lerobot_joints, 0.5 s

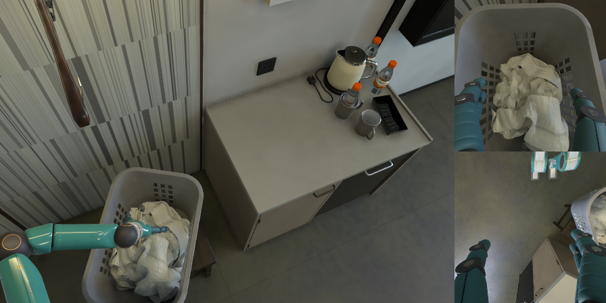R joints 106 68 -38 121 107 -115 -9, 419 -180 934, 0 0 -100, 0 100 0, 126, tips 0 -75 146, 12 74 147, -12 74 147. L joints 85 91 -70 117 -125 62 -10, 549 366 710, 44 14 -89, 31 -95 0, 126, tips 0 75 145, 12 -78 145, -12 -80 144. Torso joints 317. Camera 295 -42 2061, 44 21 -87, 53 -84 6
{"right_j1.pos": 105.9, "right_j2.pos": 68.0, "right_j3.pos": -37.5, "right_j4.pos": 120.8, "right_j5.pos": 107.4, "right_j6.pos": -114.9, "right_j7.pos": -8.5, "right_grip.pos": 100, "right_thumb_x.pos": 0.0, "right_thumb_y.pos": -74.9, "right_thumb_z.pos": 145.6, "right_index_x.pos": 11.5, "right_index_y.pos": 73.6, "right_index_z.pos": 146.7, "right_middle_x.pos": -11.5, "right_middle_y.pos": 73.6, "right_middle_z.pos": 146.7, "left_j1.pos": 85.2, "left_j2.pos": 91.1, "left_j3.pos": -70.4, "left_j4.pos": 117.5, "left_j5.pos": -124.6, "left_j6.pos": 61.9, "left_j7.pos": -10.0, "left_grip.pos": 100, "left_thumb_x.pos": 0.0, "left_thumb_y.pos": 75.0, "left_thumb_z.pos": 145.3, "left_index_x.pos": 11.5, "left_index_y.pos": -78.1, "left_index_z.pos": 144.8, "left_middle_x.pos": -11.5, "left_middle_y.pos": -79.7, "left_middle_z.pos": 144.2, "t1.pos": 317.3}

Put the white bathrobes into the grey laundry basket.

{"right_j1.pos": 105.9, "right_j2.pos": 68.0, "right_j3.pos": -37.5, "right_j4.pos": 120.8, "right_j5.pos": 107.4, "right_j6.pos": -114.9, "right_j7.pos": -8.6, "right_grip.pos": 100, "right_thumb_x.pos": 0.0, "right_thumb_y.pos": -74.9, "right_thumb_z.pos": 145.6, "right_index_x.pos": 11.5, "right_index_y.pos": 73.6, "right_index_z.pos": 146.8, "right_middle_x.pos": -11.5, "right_middle_y.pos": 73.6, "right_middle_z.pos": 146.8, "left_j1.pos": 97.1, "left_j2.pos": 99.9, "left_j3.pos": -64.7, "left_j4.pos": 124.8, "left_j5.pos": -110.6, "left_j6.pos": 72.2, "left_j7.pos": -15.1, "left_grip.pos": 100, "left_thumb_x.pos": 0.0, "left_thumb_y.pos": 74.3, "left_thumb_z.pos": 145.7, "left_index_x.pos": 11.5, "left_index_y.pos": -74.4, "left_index_z.pos": 146.7, "left_middle_x.pos": -11.5, "left_middle_y.pos": -74.0, "left_middle_z.pos": 146.7, "t1.pos": 317.3}
